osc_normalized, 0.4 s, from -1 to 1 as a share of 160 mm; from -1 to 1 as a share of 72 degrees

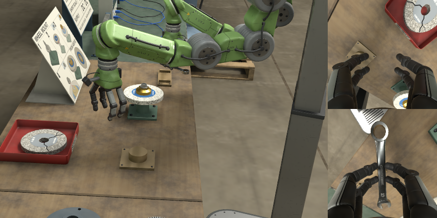R 450 -115 110, -1 1 -100, 49 87 0, 12, tips 18 -16 145, 18 13 145, -18 13 145, -18 -16 145. L 497 442 151, 0 0 -100, 85 -52 0, 61, tips 19 39 146, 18 -39 146, -18 -39 146, -18 39 146. Base. Camera -59 1766 895, 24 -86 -45, -95 -30 6

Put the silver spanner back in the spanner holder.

[0.155, -0.264, -0.135, -0.006, -0.001, -0.359, 1.00, 0.000, 0.000, 0.000, 0.000, 0.000, 0.000, 0.000, 0.000, 0.000, 0.000, 0.000, 0.000, 0.000, 0.000, 0.000, 0.000, 0.000, 0.000, 0.02, 0.000, 0.000, 0.000, 0.000, 0.000, 0.000, 0.000, 0.000, 0.000, 0.000, 0.000, 0.000, 0.000, 0.000, 0.000]
